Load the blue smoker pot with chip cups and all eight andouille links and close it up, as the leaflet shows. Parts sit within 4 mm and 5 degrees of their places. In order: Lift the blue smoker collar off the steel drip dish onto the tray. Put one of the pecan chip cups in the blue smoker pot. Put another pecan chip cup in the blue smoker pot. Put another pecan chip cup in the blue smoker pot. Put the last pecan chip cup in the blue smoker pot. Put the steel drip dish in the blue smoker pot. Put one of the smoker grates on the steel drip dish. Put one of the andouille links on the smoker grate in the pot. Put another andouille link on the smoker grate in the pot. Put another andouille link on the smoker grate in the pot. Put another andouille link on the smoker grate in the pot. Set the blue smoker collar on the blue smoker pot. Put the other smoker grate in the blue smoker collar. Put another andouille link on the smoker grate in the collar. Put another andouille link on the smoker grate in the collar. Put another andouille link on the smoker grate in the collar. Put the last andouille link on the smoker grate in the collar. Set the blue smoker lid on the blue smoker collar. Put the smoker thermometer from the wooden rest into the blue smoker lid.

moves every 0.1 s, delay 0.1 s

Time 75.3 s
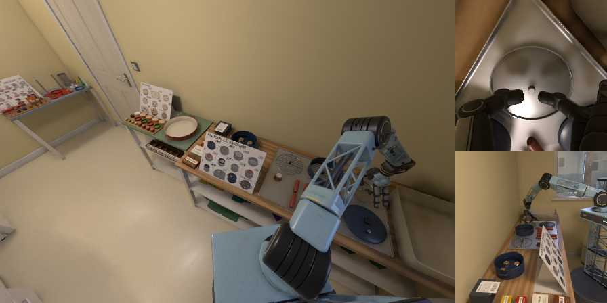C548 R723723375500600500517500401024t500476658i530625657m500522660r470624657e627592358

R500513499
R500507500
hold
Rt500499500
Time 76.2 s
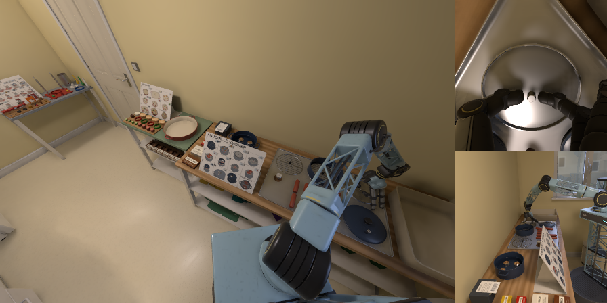C548 R722729375500600500517500401023t500476657i530625657m500522660r470624657e628596359

Rt500504500m500495500
R499501500t500503500m500495500
Rt500503500m500500501
Rt500499499i500499500m500499499
Rt500500499i500496503m500496498r500497503
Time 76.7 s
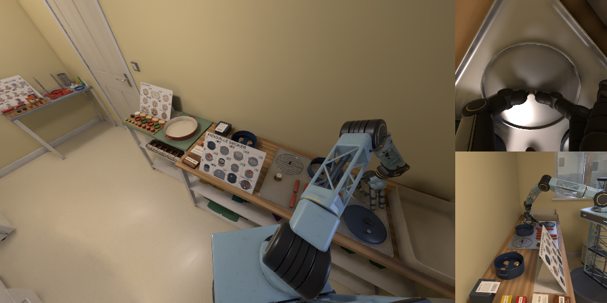C548 R722729374500600500517500401013t500481658i530625657m500517660r470624657e627595359

Rt500502498i500493506m500492496r500493506
Ri500492506r500493506
Rt500504499i500492506r500492506
Ri500492506r500492506
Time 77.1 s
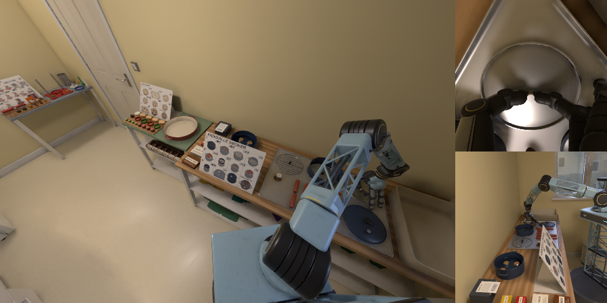C548 R722729374500600500517500401012t500481657i530617663m500516659r470618662e627595359

Ri500492505r500492506
Ri500492505m500493497r500492505
Ri500492505r500492505
Rt500504498i500505496r500505496
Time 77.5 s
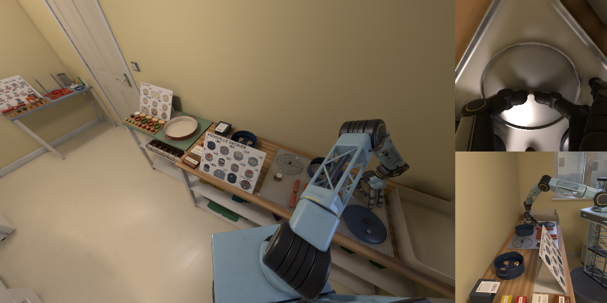C548 R722729374500600499517499401012t500481657i530613666m500516660r470613666e627596360

Ri500505496r500505496
Ri500505496r500505496
Ri500505496r500505496
R500501500501500500500i500505496
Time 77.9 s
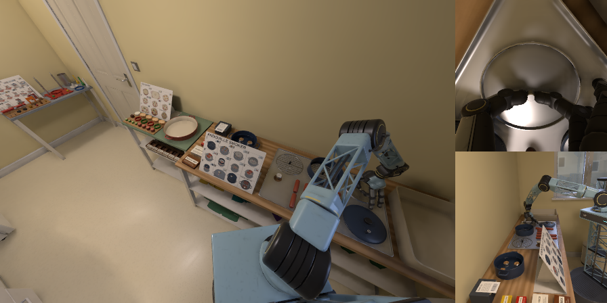C548 R722729375500600499517499401011t500481657i530617662m500516659r470617663e627596360

hold
Rr500502499
hold
hold
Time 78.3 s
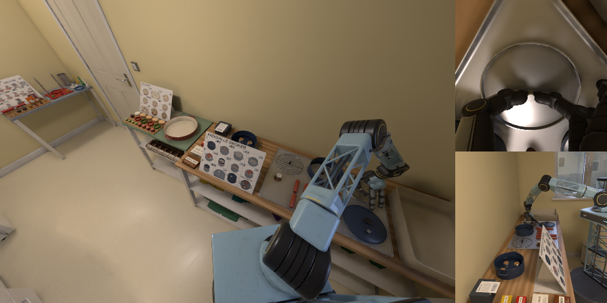C548 R722729375500600500517500401011t500481657i530621659m500515659r470622659e627595359

hold
R500490500
R500477500
R500460500
R499451499
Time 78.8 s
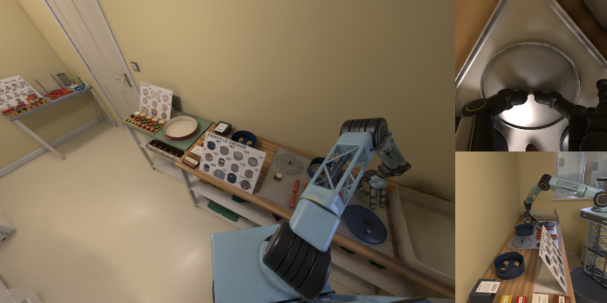C548 R722726375500600500517500401011t500481657i530621659m500516660r470622660e626592359

R499449501
R494454504500499500500
R483464510499497500500
R471472516499496500500
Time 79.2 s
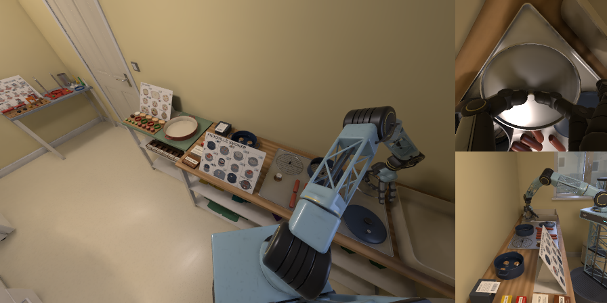C548 R721707375500600500517500402011t500481657i530621659m500516660r470622660e622580358

R459482523498495500500e465480515
R453488527498494500500e461483517
R449494529498493500500
R449497529498493500500
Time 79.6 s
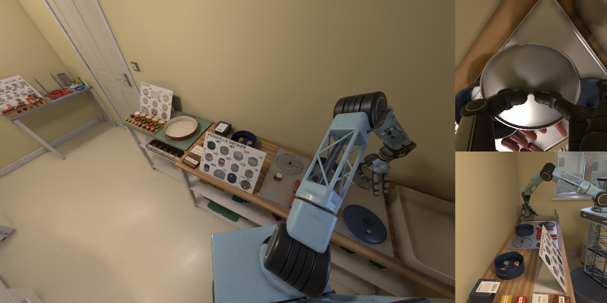C548 R706698383501600499524499403011t500481657i530621659m500516660r470622660e608570362

R449499528498493500500
R448500529498493500500
R448500529498493500500
R448499529498493500500
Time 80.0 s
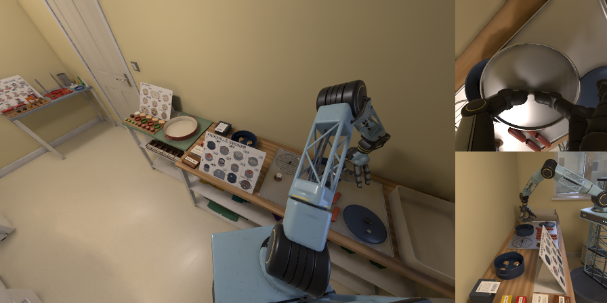C548 R685697395502600497534496406011t500481657i530621659m500516660r470622660e592564367

R449500529498493500500
R449499529498493500500
R449500528498493500500
R449499528499493500500
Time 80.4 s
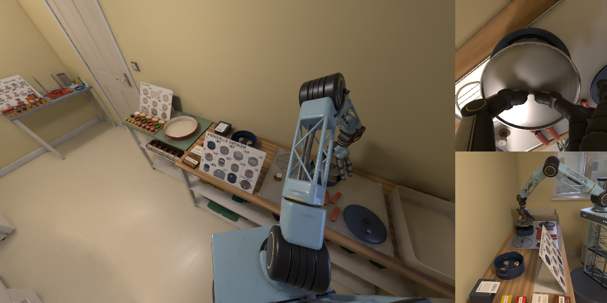C548 R664697407503600494543494410011t500481657i530621659m500516660r470622660e577561371

R449500528499493500500
R449499529499494499500
R449499529498494499500
R449499529498493499500
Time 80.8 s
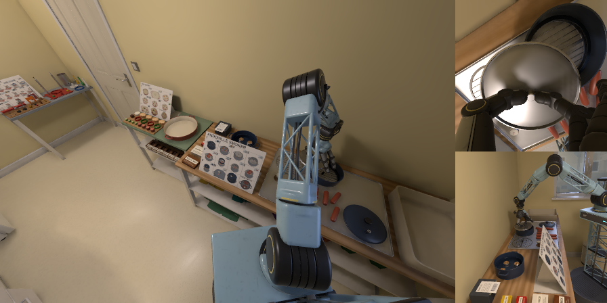C548 R643698418504600493551492414011t500481657i530621659m500516660r470622660e562560374

R449500529499493500500e463504505
R449500529499493500500e463505504
R449500529499493499500e465505503
R449500528499493499500
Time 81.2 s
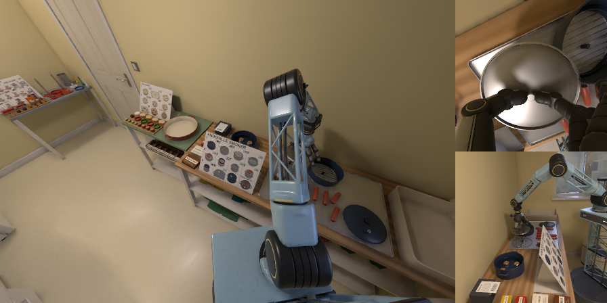C548 R623698430506599491559489420011t500481657i530621659m500516660r470622660e547561375

R449500528499493499500
R449500529498493499500
R448499529499493499500
R449499528499493499500
